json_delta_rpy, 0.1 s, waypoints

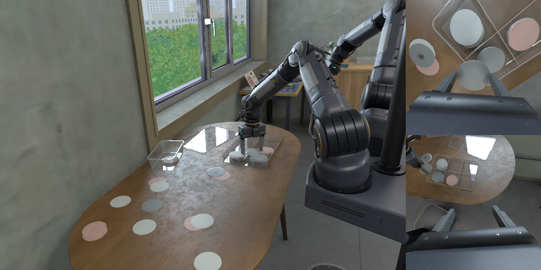R 398 -474 1063, 43 27 -86, 53 -84 0, 88. L 503 -51 838, 0 0 -100, -49 -87 0, 78. Base. Camera -167 956 1398, 65 -67 -37, -73 -68 -6

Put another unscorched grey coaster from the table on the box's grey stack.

{"right": {"position": {"x": 0.1, "y": 0.6, "z": 0.6}}, "left": {"position": {"x": -2.4, "y": -56.5, "z": -20.0}, "rotation": {"roll": -0.4, "pitch": -0.2, "yaw": -0.3}}}
